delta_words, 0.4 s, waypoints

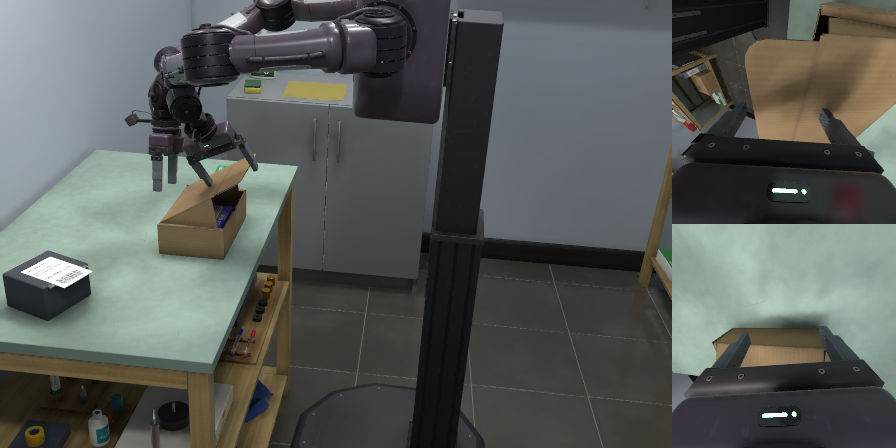R -381 726 1718, -2 98 -22, 11 22 97, 100. L -212 661 1639, 42 86 30, -91 41 11, 106. Base. Camera 1652, 2 43 90, 100 -4 0

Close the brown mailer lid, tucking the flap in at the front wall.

R up 1 tipaway 0 L right 4 down 5 near 1 tipaway 0 close 1 B500500500
